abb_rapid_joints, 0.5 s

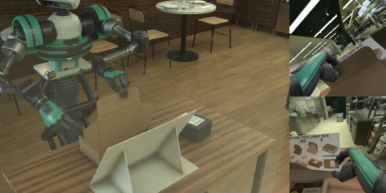R joints 41 48 -20 85 69 -56 37, 634 -292 240, 18 64 -75, 96 -26 1, 28, tips 15 26 125, 23 69 125, 6 68 125, -10 40 66, -21 39 60. L joints 83 16 -91 95 0 -80 91, 615 -53 285, 66 1 -75, -75 -1 -66, 0, tips 15 -38 124, 23 -54 125, 7 -52 126, -10 -41 57, -22 -41 52. Torso joints 280. Base. Camera 1618 -772 888, -69 57 -44, 64 77 0
T_ROB_R: MoveAbsJ [41.3,47.9,-20.1,84.6,69.2,-55.8,36.7], vmax, fine, tool0;
T_ROB_R: g_MoveTo 27.8;
T_ROB_R: Set_thumb [15.2,25.6,124.6];
T_ROB_R: Set_index [23.5,68.5,125.3];
T_ROB_R: Set_middle [6.1,68.4,125.3];
T_ROB_R: Set_ring [-9.9,40.2,66.5];
T_ROB_R: Set_little [-21.4,39.2,60.1];
T_ROB_L: MoveAbsJ [83.4,16.2,-90.5,95.2,-0.4,-79.9,90.8], vmax, fine, tool0;
T_ROB_L: g_MoveTo 0.0;
T_ROB_L: Set_thumb [15.4,-38.3,123.6];
T_ROB_L: Set_index [23.1,-54.0,124.8];
T_ROB_L: Set_middle [6.5,-52.4,125.8];
T_ROB_L: Set_ring [-9.9,-41.4,57.3];
T_ROB_L: Set_little [-21.8,-41.0,52.1];
Set_torso [280.4];
Set_base [0.0,0.0,0.0];

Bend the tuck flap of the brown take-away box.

T_ROB_R: MoveAbsJ [41.6,47.5,-20.3,84.0,69.2,-55.8,36.4], vmax, fine, tool0;
T_ROB_R: g_MoveTo 28.1;
T_ROB_R: Set_thumb [15.4,25.3,124.7];
T_ROB_R: Set_index [23.4,67.8,125.2];
T_ROB_R: Set_middle [6.1,68.8,125.0];
T_ROB_R: Set_ring [-9.3,40.2,65.7];
T_ROB_R: Set_little [-21.4,39.1,60.1];
T_ROB_L: MoveAbsJ [77.7,15.0,-102.4,95.4,-27.7,-87.8,105.4], vmax, fine, tool0;
T_ROB_L: Set_thumb [15.3,-38.5,124.1];
T_ROB_L: Set_index [23.5,-54.3,125.2];
T_ROB_L: Set_middle [6.3,-52.3,125.9];
T_ROB_L: Set_ring [-9.8,-41.1,57.5];
T_ROB_L: Set_little [-22.0,-40.8,52.3];
Set_base [0.0,0.2,0.0];
